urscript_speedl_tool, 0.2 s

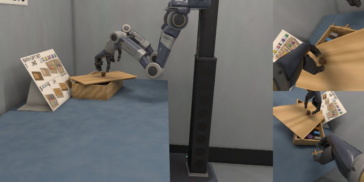R -141 309 2026, 0 100 0, -69 0 -73, 32, tips 15 24 124, 21 70 126, 4 70 125, -12 71 122, -27 73 109. L -199 330 1748, 0 100 0, 85 0 -53, 43, tips 15 -18 125, 24 -76 125, 6 -76 126, -10 -40 66, -22 -39 59. Base. Camera 475, 0 26 97, 100 -2 0

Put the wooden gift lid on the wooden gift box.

speedl(in_tool([0.000, 0.000, 0.000, 0.00, 0.00, 0.00]), a=5) # right
rq_move(172) # right
set_thumb([0.000, 0.000, 0.000]) # right
set_index([0.000, 0.000, 0.000]) # right
set_middle([0.000, 0.000, 0.000]) # right
set_ring([0.000, 0.000, 0.000]) # right
set_little([0.000, 0.000, 0.000]) # right
speedl(in_tool([-0.001, 0.001, 0.024, 0.00, 0.00, 0.00]), a=5) # left
rq_move(143) # left
set_thumb([-0.001, -0.006, 0.000]) # left
set_index([0.000, 0.000, 0.000]) # left
set_middle([0.000, 0.000, 0.000]) # left
set_ring([0.000, 0.000, 0.000]) # left
set_little([0.000, 0.000, 0.000]) # left
set_base([0.000, 0.000, 0.00])
